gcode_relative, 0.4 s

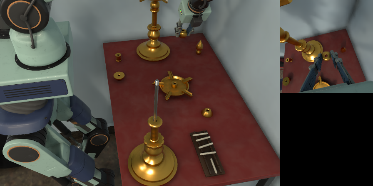R 521 249 862, -1 50 -87, 100 4 1, 34. Base. Camera 193 -650 1466, 12 69 -71, 99 -17 0

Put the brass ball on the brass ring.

G91 G1 X-33.0 Y-74.0 Z49.8 A0.1 B0.0 C-8.5 S21.6
